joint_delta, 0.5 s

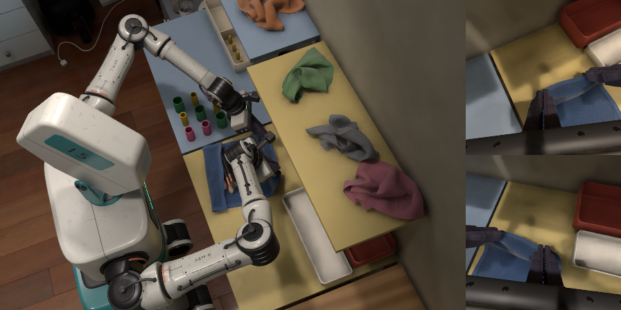R joints 100 5 -110 92 70 -62 91, 524 63 85, 45 13 -88, 11 -99 -9, 3. L joints 106 50 -122 108 -100 43 -137, 537 185 80, 40 -26 -88, -37 -92 10, 4. Torso joints 302. Base. Camera 267 -600 1515, 9 46 -88, 93 -35 -9

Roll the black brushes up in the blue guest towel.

R444449449372461533457497 L436416480405398447557496 T499 B500500500
